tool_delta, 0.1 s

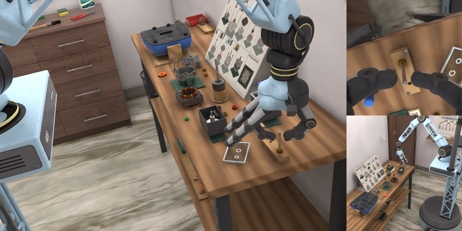R 180 556 745, -7 100 1, -99 -7 10, 18, tips 0 -22 158, 30 124 157, 0 19 160, -30 124 157. Camera 615, -8 51 86, 99 16 0

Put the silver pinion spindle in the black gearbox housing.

R500500500500500500490t500506500i500500500m500495500r500500500
